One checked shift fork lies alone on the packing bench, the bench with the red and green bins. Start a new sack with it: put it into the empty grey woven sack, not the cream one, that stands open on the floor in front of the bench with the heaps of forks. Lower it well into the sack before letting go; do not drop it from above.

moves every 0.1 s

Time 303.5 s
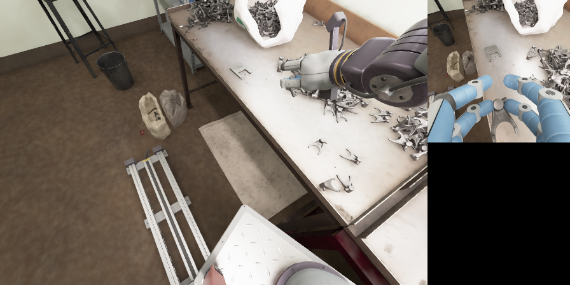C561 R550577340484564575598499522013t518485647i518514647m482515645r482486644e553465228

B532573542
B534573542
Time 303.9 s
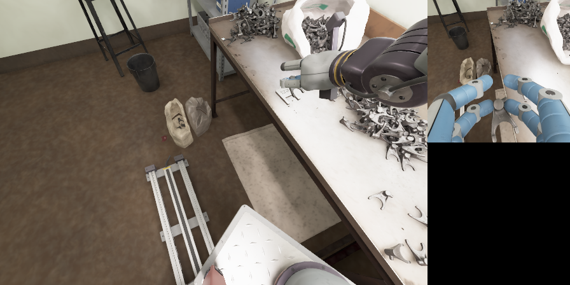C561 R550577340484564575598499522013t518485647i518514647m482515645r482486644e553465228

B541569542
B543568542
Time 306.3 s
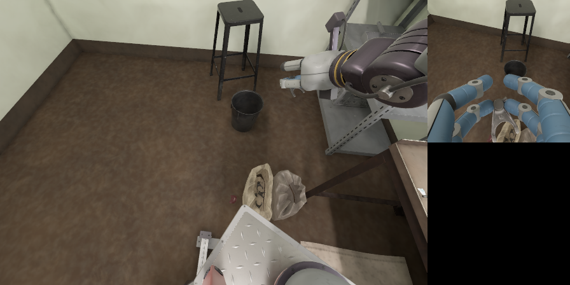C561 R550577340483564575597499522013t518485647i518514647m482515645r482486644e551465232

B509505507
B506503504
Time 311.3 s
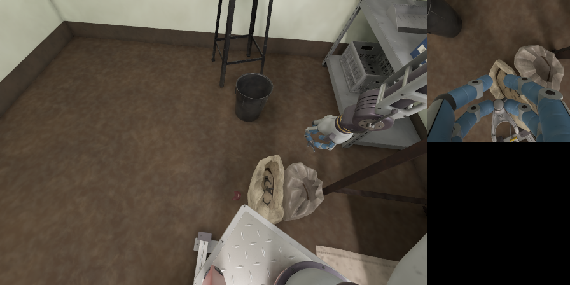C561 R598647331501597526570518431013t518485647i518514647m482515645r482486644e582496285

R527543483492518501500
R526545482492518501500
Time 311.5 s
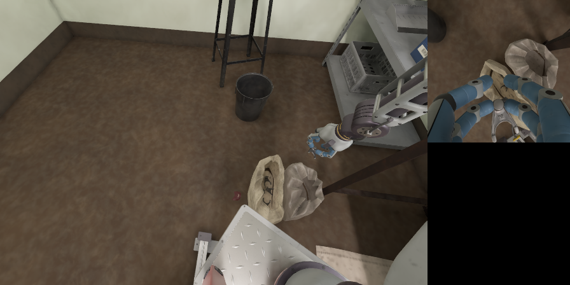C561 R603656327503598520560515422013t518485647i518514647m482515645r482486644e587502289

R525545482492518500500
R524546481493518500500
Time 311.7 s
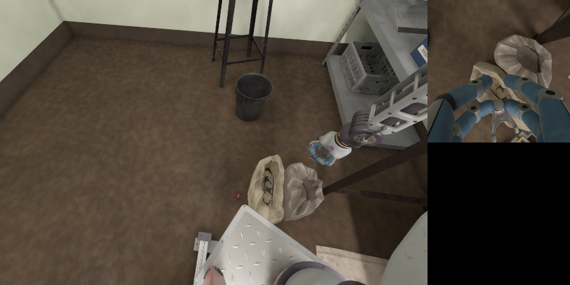C561 R607663324504599516552511416013t518485647i518514647m482515645r482486644e592510292

R523546480493519499500
R521546480494519499500
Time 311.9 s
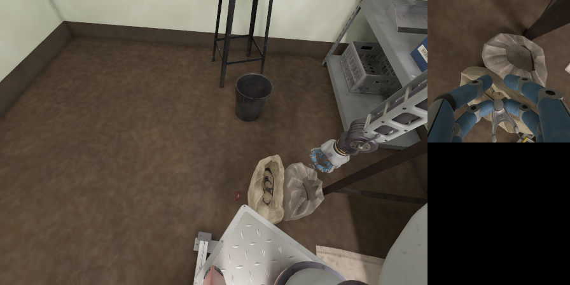C561 R613675319506599509538506407013t518485647i518514647m482515645r482486644e597518295

R520545481495518498500
R518544482497517497500
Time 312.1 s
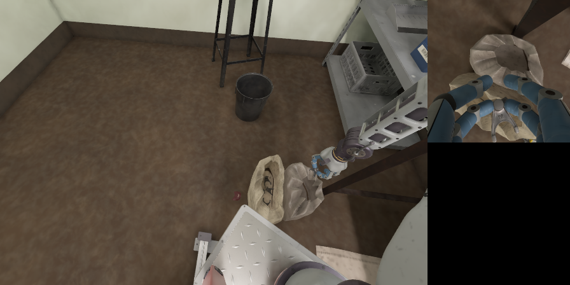C561 R617684314508600504526502403013t518485647i518514647m482515645r482486644e602526297

R515543483498517497500e517540507
R511539485499515497500
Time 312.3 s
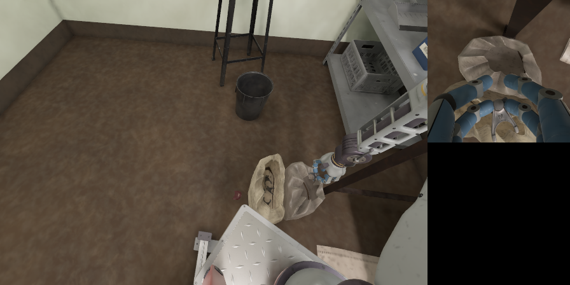C561 R619690311510600502516500401013t518485647i518514647m482515645r482486644e605534298

R511535489500514497500
R506535490500512498500
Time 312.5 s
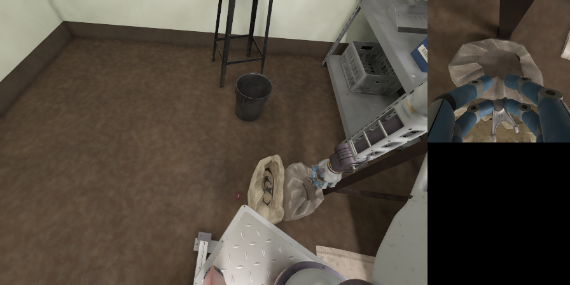C561 R621700308512599500506499400013t518485647i518514647m482515645r482486644e608542300

R505519496501509498500
R502514497500506498500
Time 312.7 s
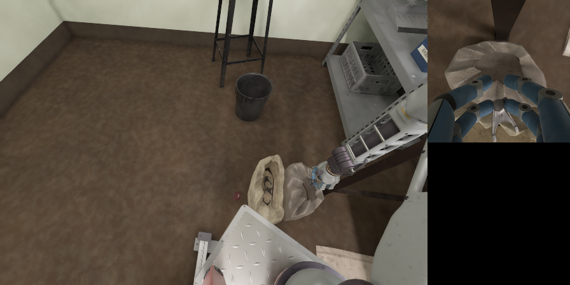C561 R622703308513599500501500400013t518485647i518514647m482515645r482486644e609546300

R501510498500504499500
hold
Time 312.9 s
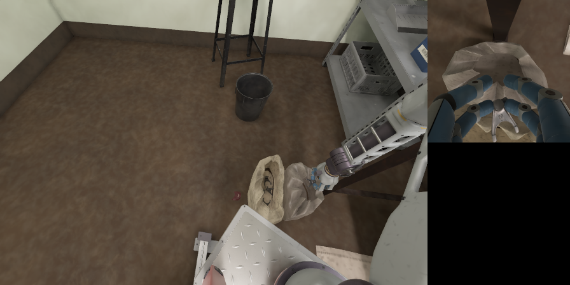C561 R622705307514599499498500400013t518485647i518514647m482515645r482486644e609548301

hold
hold
hold
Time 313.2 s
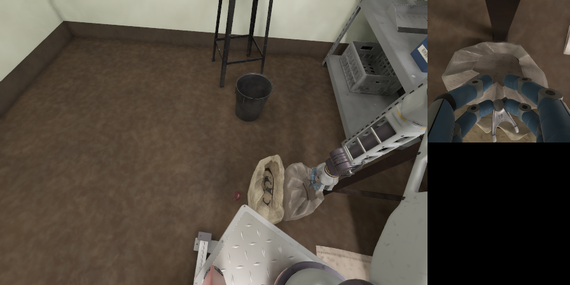C561 R622705307514599499498500400013t518485647i518514647m482515645r482486644e609549301

R502506500
R505513499
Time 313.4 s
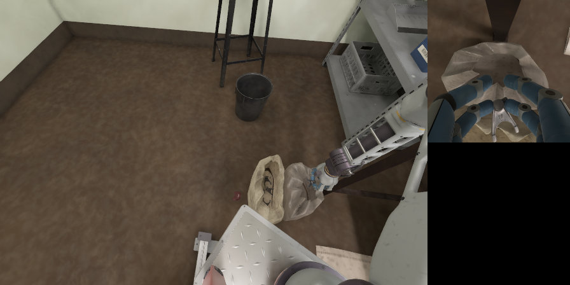C561 R623707307514599499498500400013t518485647i518514647m482515645r482486644e609549301

R508521499
R509525499501501499500
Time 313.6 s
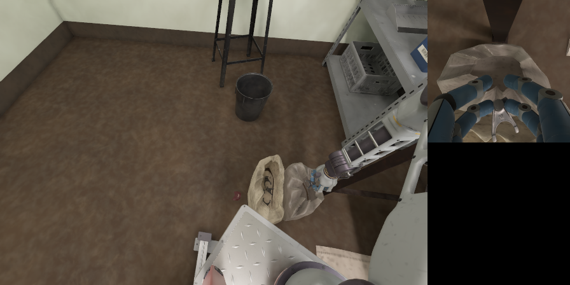C561 R624710307513599499498500400013t518485647i518514647m482515645r482486644e611553301

R510530499
R510532498
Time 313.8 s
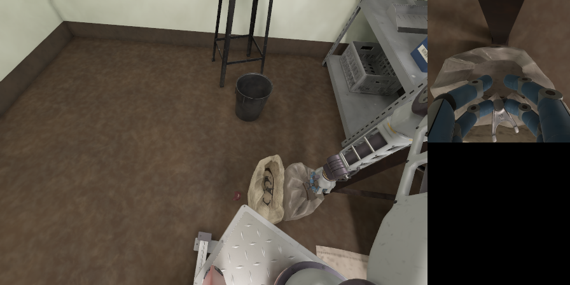C561 R627718307514599500497500400013t518485647i518514647m482515645r482486644e612559300

R509535499500501500500
R506536500
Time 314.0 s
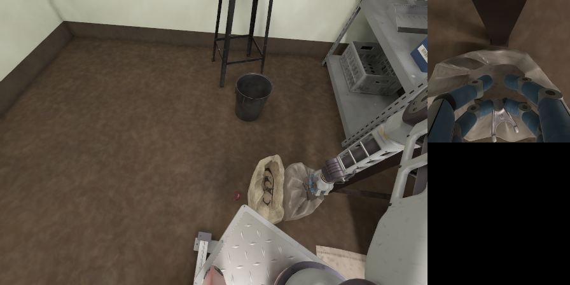C561 R628723306514599500496500400013t518485647i518514647m482515645r482486644e614567300

R504536500
R502535500
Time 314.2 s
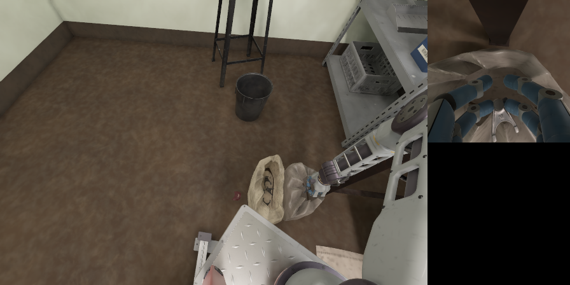C561 R629730306514599500496500400013t518485647i518514647m482515645r482486644e614574299

R501536500
R500536501
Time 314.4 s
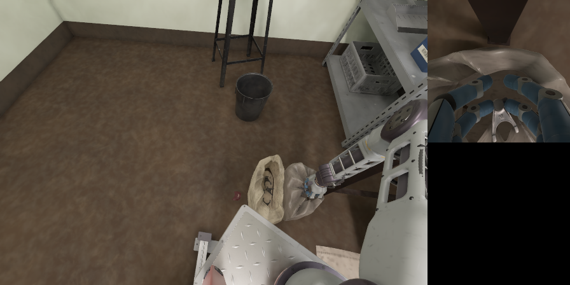C561 R629738306514599500496500400013t518485647i518514647m482515645r482486644e614582299

R499536501
R498535501
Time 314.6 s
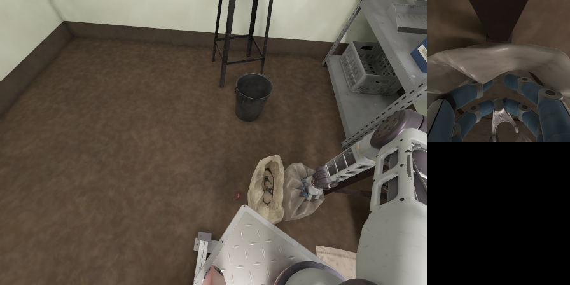C561 R629747306514599500496500400013t518485647i518514647m482515645r482486644e613589298

R496533500
R496529501
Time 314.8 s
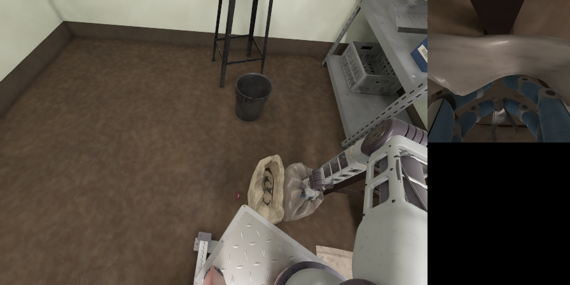C561 R628754306514599500496500400013t518485647i518514647m482515645r482486644e612596297

R497524501
R498520501
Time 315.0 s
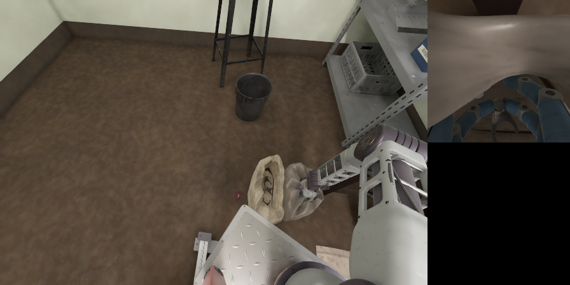C561 R627757306514599500496500400013t518485647i518514647m482515645r482486644e611601296

R498515501
R499511501
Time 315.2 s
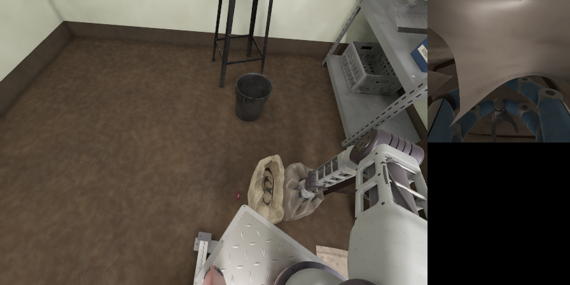C561 R627761306514599500496500400013t518485647i518514647m482515645r482486644e610605296

hold
R500502501
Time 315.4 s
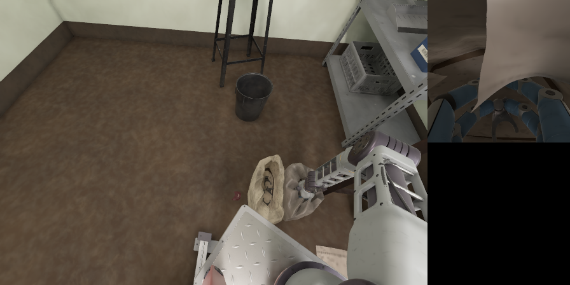C561 R627762306514599500496500400013t518485647i518514647m482515645r482486644e609607295

hold
hold
Rm500491496r500508497
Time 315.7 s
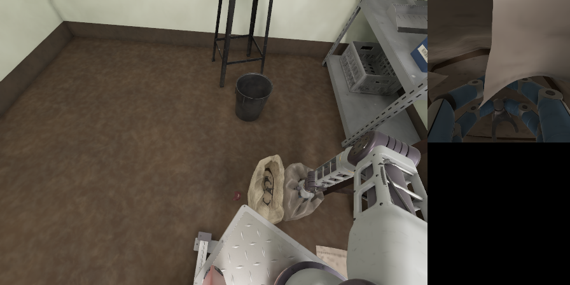C561 R627762307514599500496501400013t518485647i518514647m482515645r482486644e609607295

Rm500497499r500503499
Rm500501500r500499500
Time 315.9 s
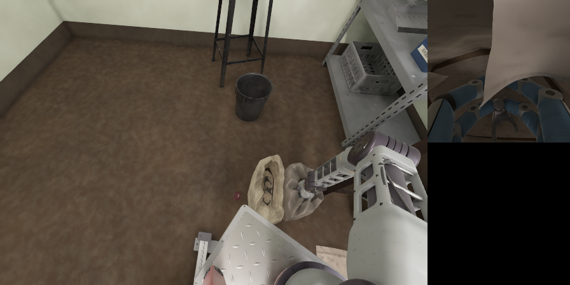C561 R627762307514599500496501400013t518485647i518514647m482515645r482486644e609607295

Rt500499500i500501500
Rt500498500i500502500m500502500r500498500
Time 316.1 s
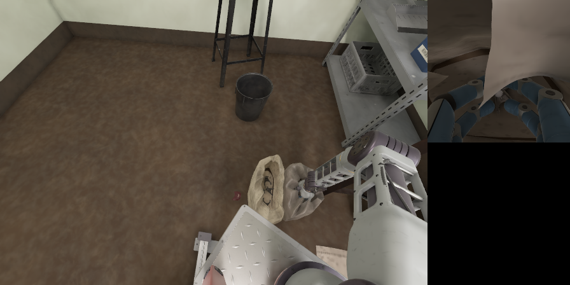C561 R627762307514599500496501400013t518485647i518514647m482515644r482486644e609607295

Rt500494500i500507500m500507501r500492502
Rt500493500i500508500m500509502r500490503
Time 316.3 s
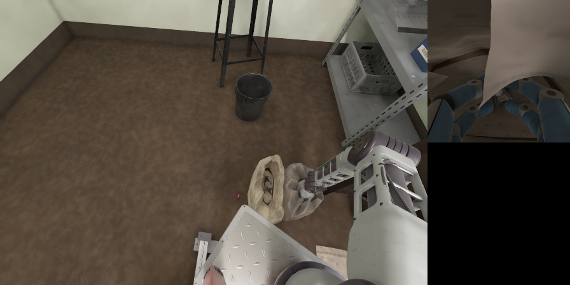C561 R627762307514599500496501400018t518483647i518517647m482517645r482484644e609607295

Rm500507502
Rm500503501r500496501
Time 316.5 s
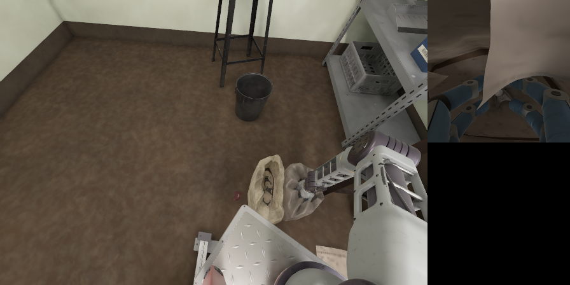C561 R627762307514599500496501400026t518479647i518521647m482522646r482478646e609607295

hold
R500499500m500499500r500501500
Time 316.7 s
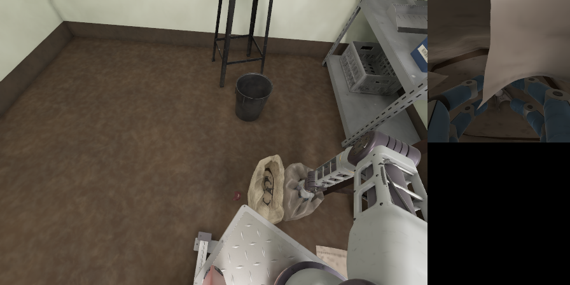C561 R627762307514599500496501400030t518477647i518523647m482524646r482476646e609607295

R500493500
R500486500
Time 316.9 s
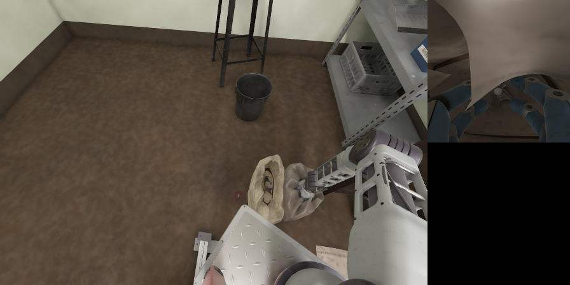C561 R626761306514599500496500400030t518477647i518523647m482523646r482477646e609606296

R501478501
R500472500
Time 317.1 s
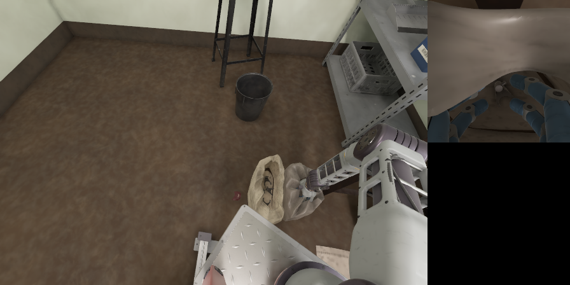C561 R627757307514599500496501400030t518477647i518523647m482523646r482477646e610601297

R500463500
R499458499
